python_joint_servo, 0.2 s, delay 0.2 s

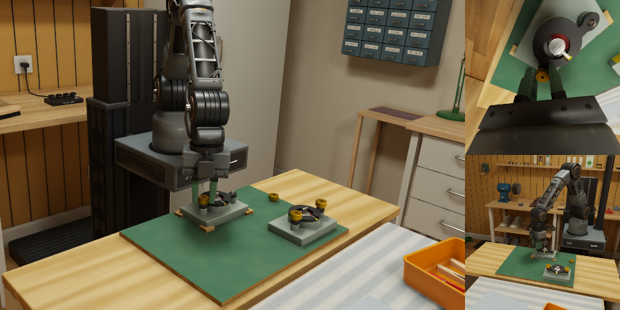R joints 32 24 111 -1 45 12, 416 -226 74, -1 -1 -100, 69 72 -1, 24. Torso joints 478. Base. Camera 1050 -854 482, -63 70 -33, 73 68 6
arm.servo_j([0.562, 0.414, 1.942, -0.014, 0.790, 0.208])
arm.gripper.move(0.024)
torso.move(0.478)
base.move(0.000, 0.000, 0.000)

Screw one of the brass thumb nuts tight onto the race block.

arm.servo_j([0.560, 0.415, 1.941, -0.017, 0.792, 1.137])
arm.gripper.move(0.013)
